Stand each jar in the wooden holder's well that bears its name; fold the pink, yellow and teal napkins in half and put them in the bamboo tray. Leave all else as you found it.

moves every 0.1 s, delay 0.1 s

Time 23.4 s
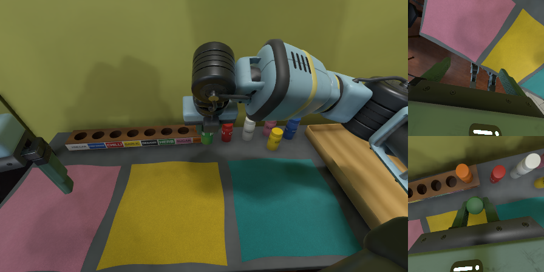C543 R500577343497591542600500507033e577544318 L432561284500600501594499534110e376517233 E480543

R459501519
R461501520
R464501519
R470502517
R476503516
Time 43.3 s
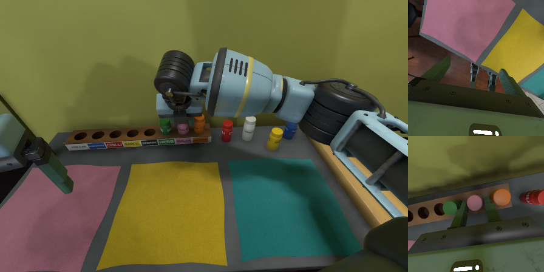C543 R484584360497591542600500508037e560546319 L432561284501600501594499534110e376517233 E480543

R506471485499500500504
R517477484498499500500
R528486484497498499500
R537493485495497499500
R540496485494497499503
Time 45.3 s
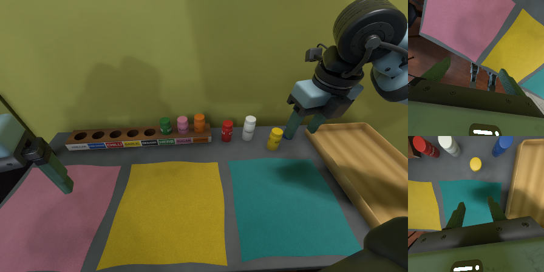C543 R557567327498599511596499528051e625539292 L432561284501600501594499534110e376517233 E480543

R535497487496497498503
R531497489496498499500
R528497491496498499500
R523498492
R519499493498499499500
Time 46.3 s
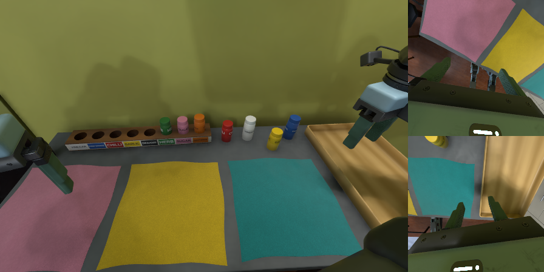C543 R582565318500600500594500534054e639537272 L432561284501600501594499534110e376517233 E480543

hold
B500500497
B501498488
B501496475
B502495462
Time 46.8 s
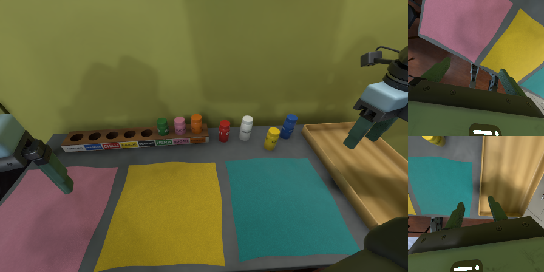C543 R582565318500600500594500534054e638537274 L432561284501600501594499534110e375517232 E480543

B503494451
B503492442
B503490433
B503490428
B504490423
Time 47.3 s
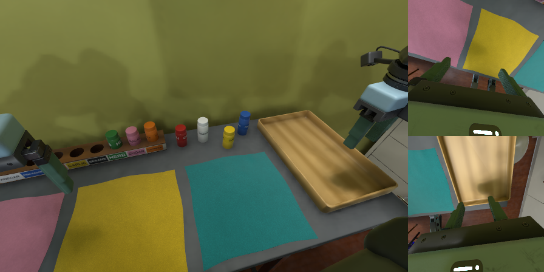C543 R582565318500600500594500534054e636537276 L432561284501600501594499534110e374517229 E480543

B504489423
B504489424
B503490427
B503491433
B503492442
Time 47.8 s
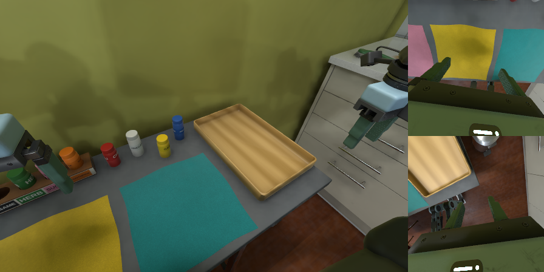C543 R582565318500600500594500534054e636537275 L432561284500600500594499534110e374517229 E480543

B502493452
B502495463
B501497476
B500499489
hold
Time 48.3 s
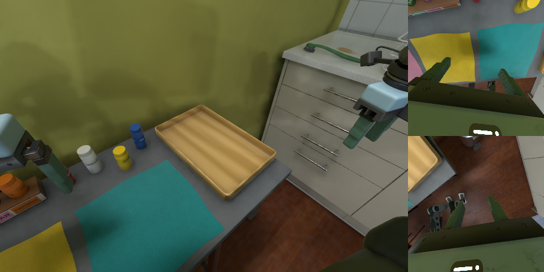C543 R582565318500600500594500534054e638537273 L432561284500600500594500534110e375517232 E480543

hold
hold
hold
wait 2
E506500
E525500
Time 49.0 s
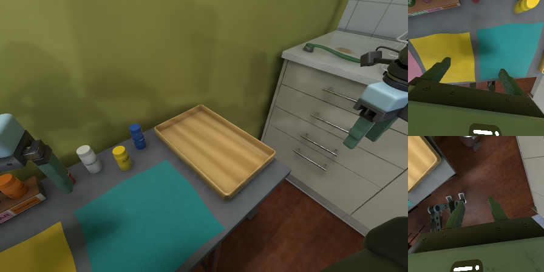C543 R582565318500600500594500534054e639537273 L432561284501600501594499534110e376517233 E480543

E556500
E590500
E617500
E630500
E625500
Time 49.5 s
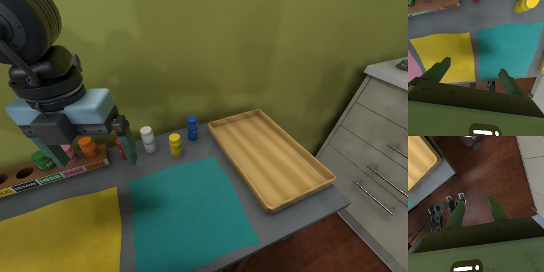C543 R610565280500600500600500495054e645537216 L458561305501600500600499496110e386517280 E502543

E605500
E571500
hold
hold
hold
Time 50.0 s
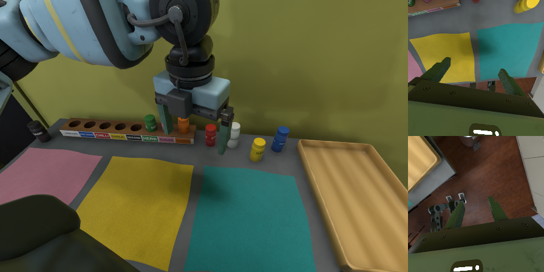C543 R621565226500600500588500452054e625537154 L496561315501600500588499453110e420517324 E528543

hold
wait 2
L500500501500500500496
L502502504502499499500
L503504509503498499493
L505506515505497498500
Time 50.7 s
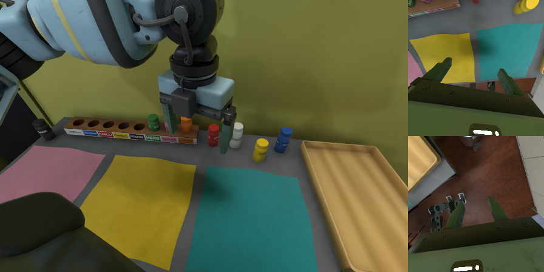C543 R621565225500600500587500451054e624537153 L497561316501600501588499452106e421517325 E529543

L507508520507496497489
L508510525508495496500
L509511529510494496489
L510512532511493496500
L511513532511493496491e504502501
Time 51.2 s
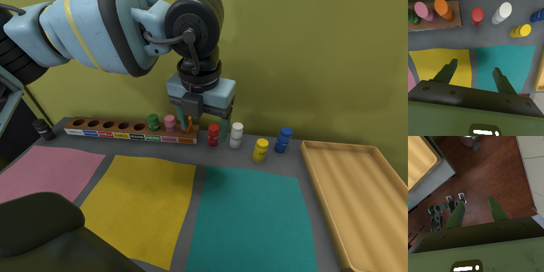C543 R621565225500600500587500451054e624537153 L500566328506599514591500460077e421520325 E529543

L510515531511493495500
L509516528510494496494
L507517524508495497500
L506517520507496498497
L505516516506497498500
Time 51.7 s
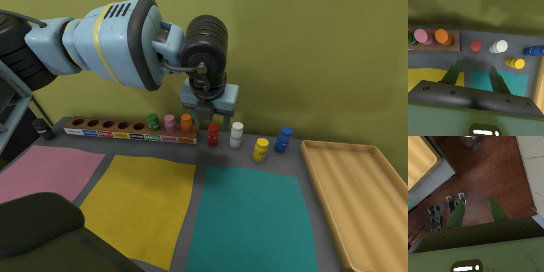C543 R621564225500600500587500451054e624537153 L505574343510594533596500471062e423523326 E529543

L504514512505497498500
L503512509504498499500
L502509507503499499500
L501505504
hold
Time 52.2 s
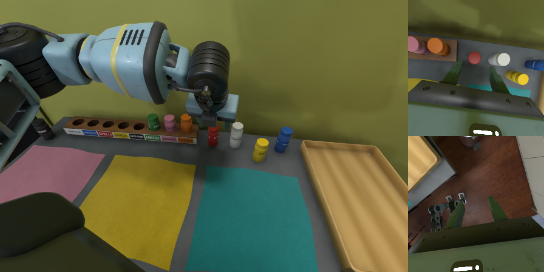C543 R621564225500600500587500451054e624537153 L507581349510591541597500475059e425526327 E529543

hold
hold
L500500500
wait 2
L500504503500499500496
L500508506500499500493
L500513508
L499515509499500500496
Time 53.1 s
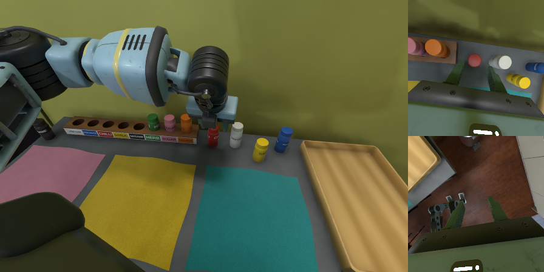C543 R621564225500600500587500451054e624537153 L507583351510590541597500476052e425528327 E529543

L500516509
L500514509
L501512506
L501508505
L501505502
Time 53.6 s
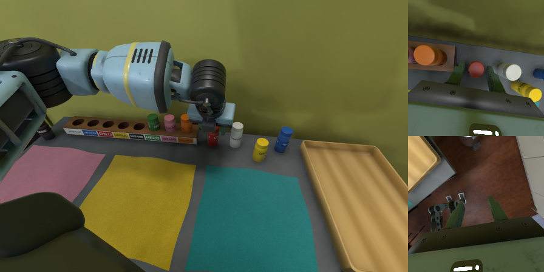C543 R621564225500600500587500451054e624537153 L507590355510591540597500476048e426532328 E529543

hold
L500500500
hold
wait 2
L500500500500500500494
hold
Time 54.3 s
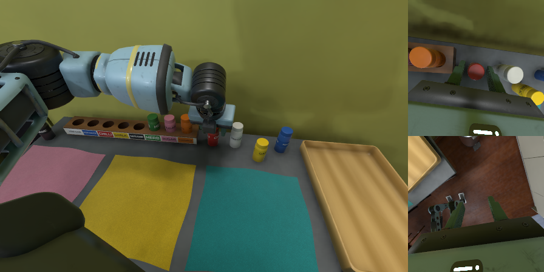C543 R621564225500600500587500451054e624537153 L507592356510591541597500476048e426532328 E529543

L500500500500500500494
L500500500500500500494
L500500500500500500494
L500500500500500500494
L500500500500500500494
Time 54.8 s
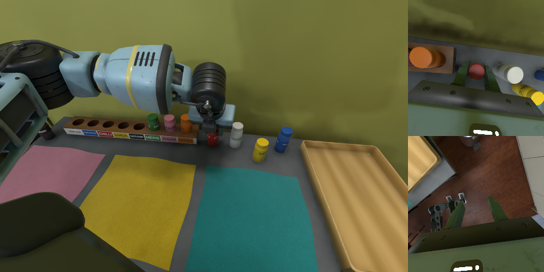C543 R621564225500600500587500451054e624537153 L507592356510591541597500476034e426532328 E529543

hold
L500500500500500500494
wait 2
L499495498
L499488495
L498481492
L497477490e497487499
Re500498499 L492474488500498500500e493484497
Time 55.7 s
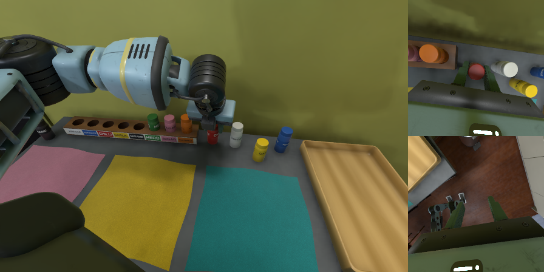C543 R621564225500600500587500451054e624537153 L507586354510591541597500476033e425530328 E529543

L486474487500497500500
L476479486500496501500
L469483487500495500500
L462487489500494500500
L458491492500494500500
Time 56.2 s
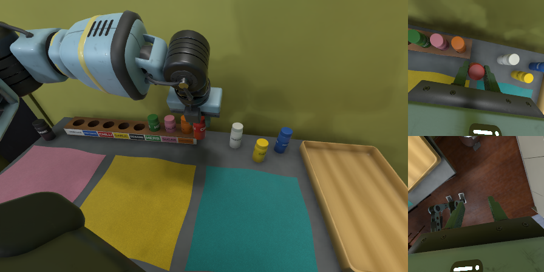C543 R621565225500600500587500451054e624537153 L495575347508591542598500483033e416525325 E529543

L457495496500496501500
L456497501500497500500
L456498505
L456499508
L457500509e464508476
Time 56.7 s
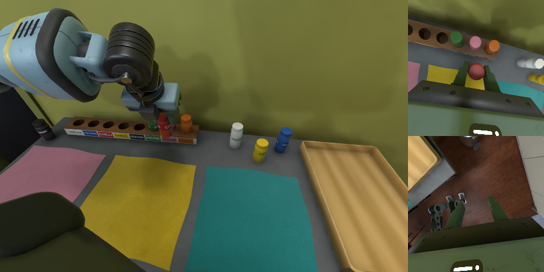C543 R621565225500600500587500451054e624537153 L472573347505591542599499488033e395528317 E529543

L456500509e466508474
L457499509e467511473
L456500510e470512472
L457500512
L458500514
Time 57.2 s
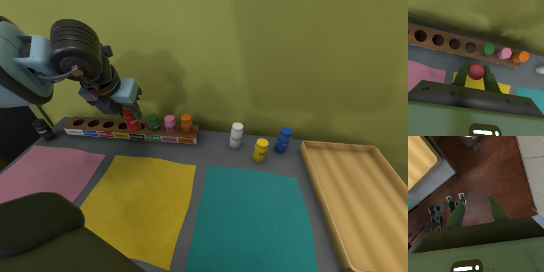C543 R621565225500600500587500451054e624537153 L448573352505591542599500488033e376533303 E529543

L460501518
L462501521
L466501522
L470502522
L476503520500500500500
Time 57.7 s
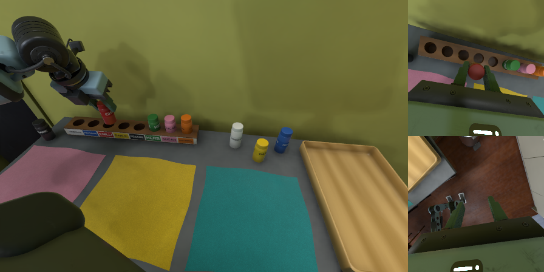C543 R621565225500600500587500451054e624537153 L428573362505591542599500489033e367538292 E529543

L481506516
L488509512
L494512508
L498512505
L499510503
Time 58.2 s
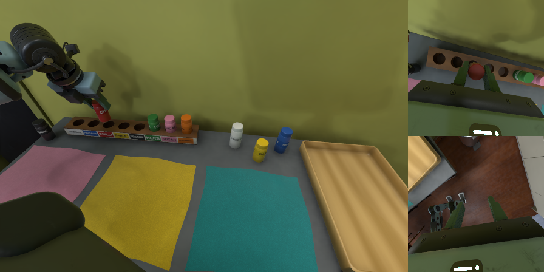C543 R621565225500600500587500451054e624537153 L420578369505591542599500488033e366539291 E529543

hold
hold
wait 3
L500501500
L501502501
L501503501
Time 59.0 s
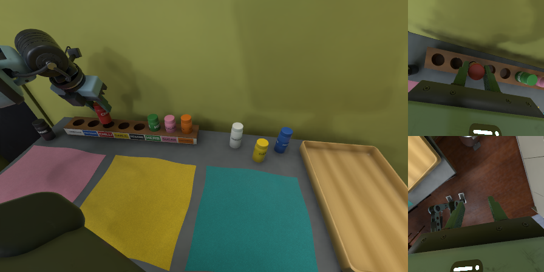C543 R621565225500600500587500451054e624537153 L420580370505591542599500488033e366539291 E529543

L500504501
L500505500
L500505500
L500504500
L500504500
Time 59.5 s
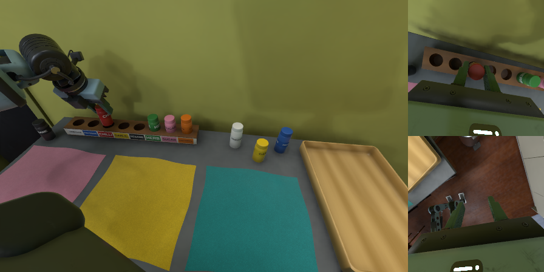C543 R621565225500600500587500451054e624537153 L420582370505591542599500488033e366539291 E529543

L500505500
L500505500
L500505500
L500505500
L500505500
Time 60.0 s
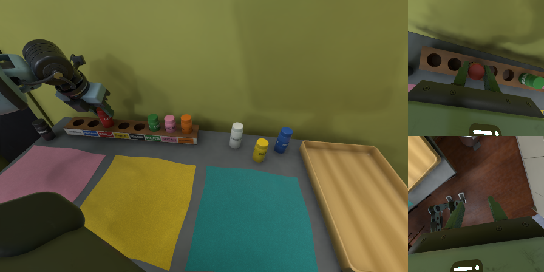C543 R621565225500600500587500451054e624537153 L420585370505591542599500489033e366539291 E529543

L500505500
L500505499
L500505499
L500505500
L500505500
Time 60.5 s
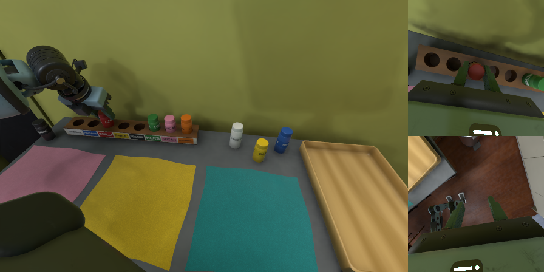C543 R621565225500600500587500451054e624537153 L420588370505591542599500488033e366539290 E529543

L500505500
L500505500
L500504500
L500500500
hold
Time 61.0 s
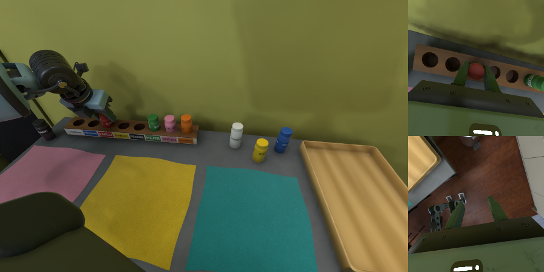C543 R621565225500600500587500451054e624537153 L420589370505590542599500488033e366540291 E529543

hold
hold
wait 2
L500500500500500500510
L500500500500500500507
hold
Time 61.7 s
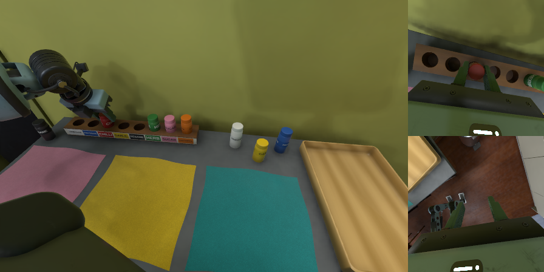C543 R621565225500600500587500451054e624537153 L420589370505591542599500488037e366539290 E529543

hold
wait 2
L499495498
L499488495
L499481492
L499476490500500500503
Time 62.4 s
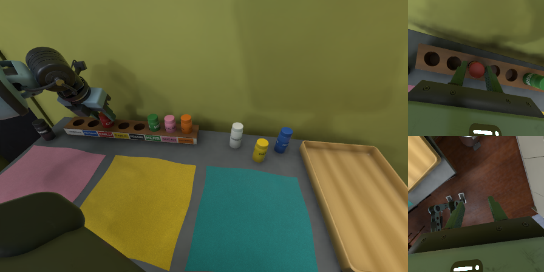C543 R621565225500600500587500451054e624537153 L420587369505591542599500489040e366539290 E529543

L496473487
L491472485
L480480486499499500500
L467492490499499500506
L459499492500499500500
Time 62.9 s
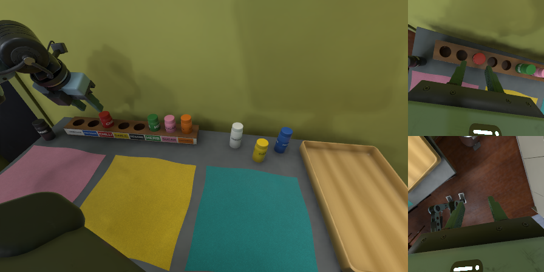C543 R621565225500600500587500451054e624537153 L415574362504591542599500489043e362540284 E529543

L456502493500499500503e489510470
L456503493500498500500e491510473
L456502493500498500503e492507475
L458502494e494505478
L462504494500499500500e495505480
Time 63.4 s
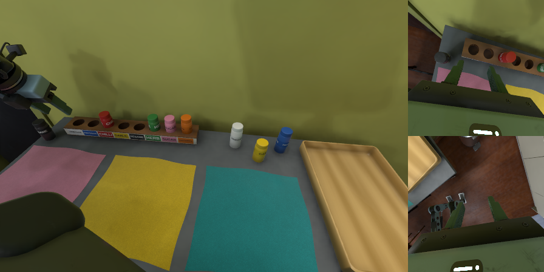C543 R621565225500600500587500451054e624537153 L393574358504591542600500492055e357544269 E529543

L468505496e497505485
L473507498
L478509499
L482510499
L487508500
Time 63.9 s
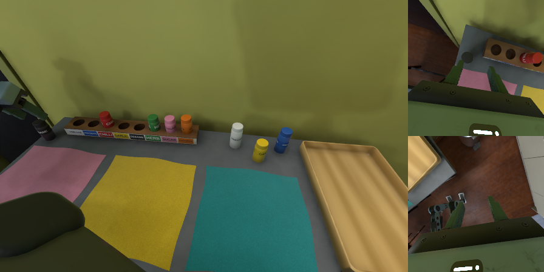C543 R621565225500600500587500451054e624537153 L376578356503591542600500493055e355546261 E529543

L491506501
L495504501
L498502500500499500500
L500500500
hold
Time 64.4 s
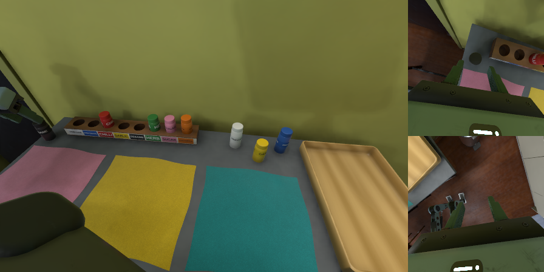C543 R621565225500600500587500451054e624537153 L371581357503591542600500493055e355546260 E529543

hold
hold
L500504503
L500509506500500500497
L500514508
L500517510500501500496e502503508
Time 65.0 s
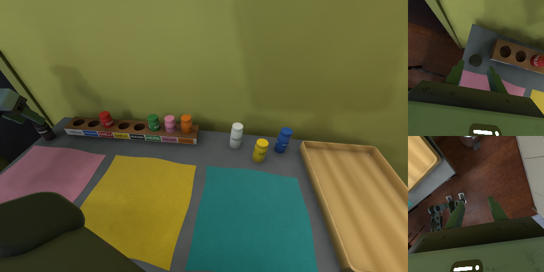C543 R621565225500600500587500451054e624537153 L372583358503591542600500493052e355546261 E529543

L500517510
L500515509500500500497
L499513507
L500510505
hold
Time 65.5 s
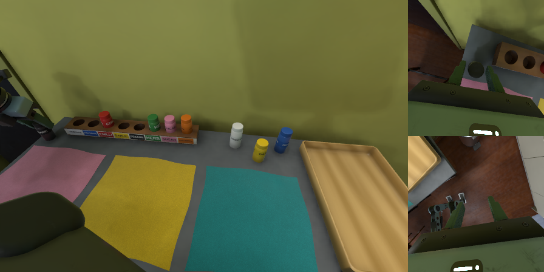C543 R621565225500600500587500451054e624537153 L371591363503591542600500493046e355546265 E529543

L500502501
L500500500
hold
L500499500501500500494
hold
L500500500500500500500
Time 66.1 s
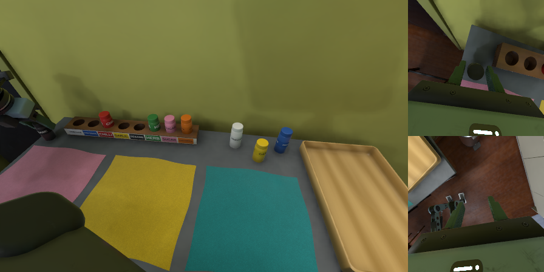C543 R621565225500600500587500451054e624537153 L372592363503591542600500493040e356546265 E529543

L500500500500500500494
hold
L500500500500500500494
hold
L500500500500500500494
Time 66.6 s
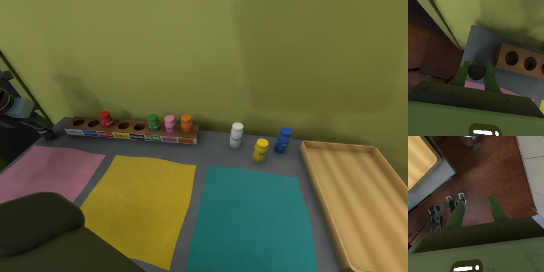C543 R621565225500600500587500451054e624537153 L372592363503591542600500493033e355546265 E529543

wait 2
L500495500
L500488499
L501481498
L502476497
L507475497e501502503
L513476496499501500500
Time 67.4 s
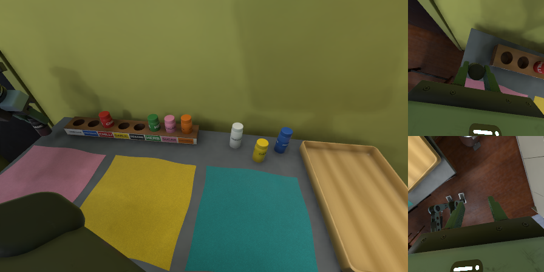C543 R621565225500600500587500451054e624537153 L372585363503590542600500493033e355545265 E529543

L521479496
L529484495500501500500
L537490494
L541495493500501500500
L543497493e504499512
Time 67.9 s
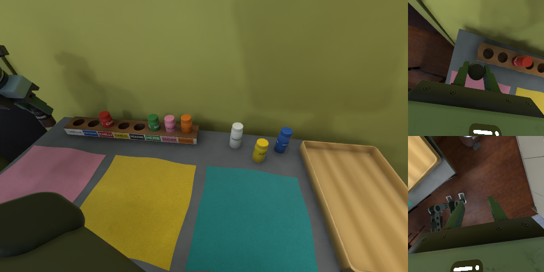C543 R621565225500600500587500451054e624537153 L385575360503591542600500492033e356544268 E529543

L543497493500501500500e504499514
L544497493e505497516
L543498493500501500500
L543498494500502500500
L543498496
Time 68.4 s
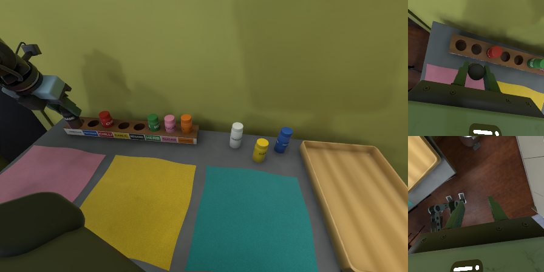C543 R621565225500600500587500451054e624537153 L408573356504591542600500490033e359542276 E529543

L544498499
L544498503
L543499506
L541499509
L537500512
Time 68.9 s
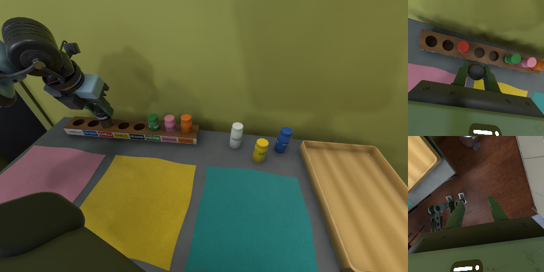C543 R621565225500600500587500451054e624537153 L431573356505591542599500489033e367538291 E529543

L532501514
Re500500499 L522505517e517493519
L512508518
L504510515
L502513509
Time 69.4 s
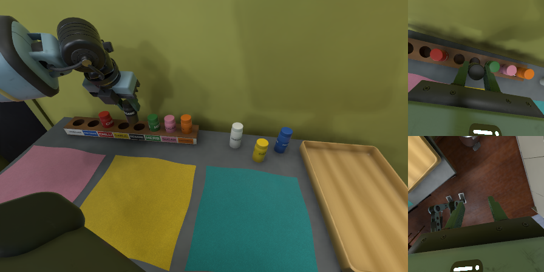C543 R621565225500600500587500451054e624537153 L446575365505591542599500489033e377534304 E529543

L501513504
L500510501
L499505500
hold
L500500500
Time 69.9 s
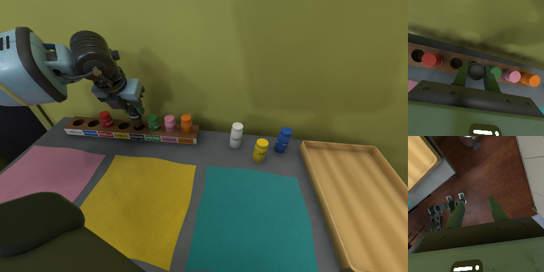C543 R621565225500600500587500451054e624537153 L446580367505591542599500489033e378536305 E529543

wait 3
L500500500
L501501501
L501502501
L500504501
L500505500
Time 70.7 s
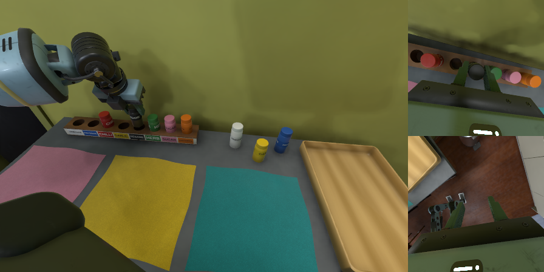C543 R621565225500600500587500451054e624537153 L447581367505591542599500489033e378536305 E529543

L500506500
L500505500
L500505500
L500505500
L500506500
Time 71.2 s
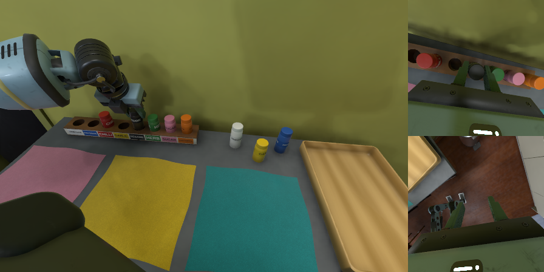C543 R621565225500600500587500451054e624537153 L447584367505591542599500488033e378536305 E529543

L500505500
L500505500
L500505499
L500506499
L500506500
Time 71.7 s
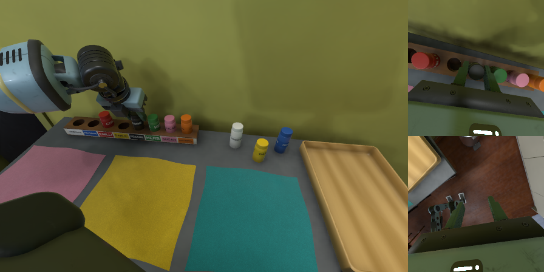C543 R621565225500600500587500451054e624537153 L447587367505591542599500488033e378537305 E529543

L500505500
L500505500
L500505500
L500504500
hold
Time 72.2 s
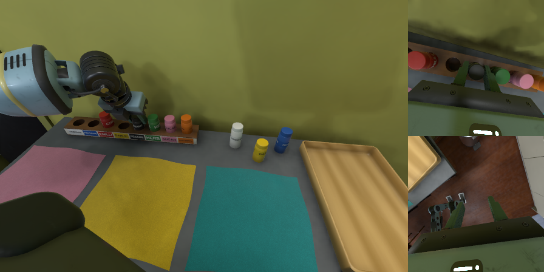C543 R621565225500600500587500451054e624537153 L447589367505590542599500488033e378538305 E529543

L500500500
hold
hold
hold
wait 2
L500500500500500500510
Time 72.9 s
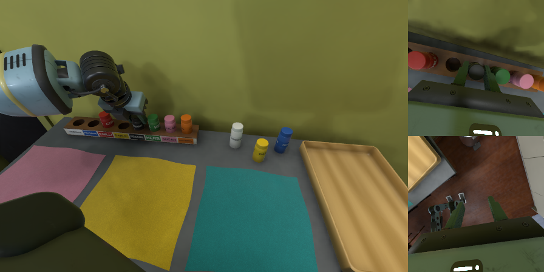C543 R621565225500600500587500451054e624537153 L447589367505591542599500488033e378538305 E529543

L500500500500500500504
hold
hold
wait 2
L500495498
L499489496
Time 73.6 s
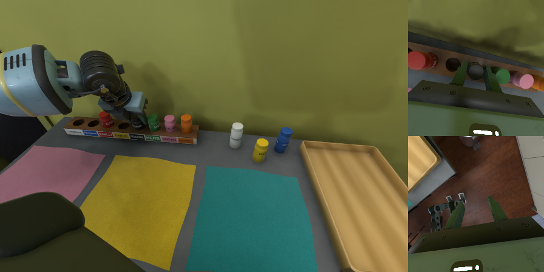C543 R621565225500600500587500451054e624537153 L447589367505591542599500488037e378538305 E529543

L499482493
L499477490500500500503
L501472486
L504472484500501500504
L516479484499502500500
